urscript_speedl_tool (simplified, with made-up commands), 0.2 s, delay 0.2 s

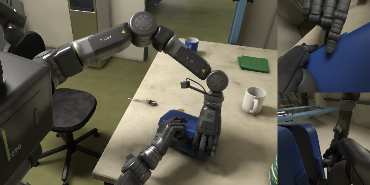R 162 620 647, 90 25 37, -3 -80 60, 27, tips 12 21 123, 15 82 125, 6 44 74, -10 40 66, -21 39 59. L 227 668 658, 7 98 17, 32 -19 93, 96, tips 12 37 105, 34 -110 121, 6 -116 115, -19 -104 119, -32 -124 85. Camera 1471, 0 58 82, 100 -1 0

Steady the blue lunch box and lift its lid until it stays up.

right: speedl(in_tool([-0.004, -0.003, -0.001, 0.00, -0.04, 0.21]), a=5)
right: rq_move(189)
right: set_thumb([0.008, -0.022, 0.008])
right: set_index([0.000, 0.000, 0.000])
right: set_middle([0.000, 0.000, 0.000])
right: set_ring([0.000, 0.000, 0.000])
right: set_little([0.000, 0.000, 0.000])
left: speedl(in_tool([0.000, 0.028, -0.100, 0.26, 0.00, -0.04]), a=5)
left: rq_move(0)
left: set_thumb([0.010, -0.006, 0.001])
left: set_index([-0.016, -0.035, -0.031])
left: set_middle([0.000, 0.000, 0.000])
left: set_ring([0.007, -0.043, -0.027])
left: set_little([0.007, 0.005, 0.007])
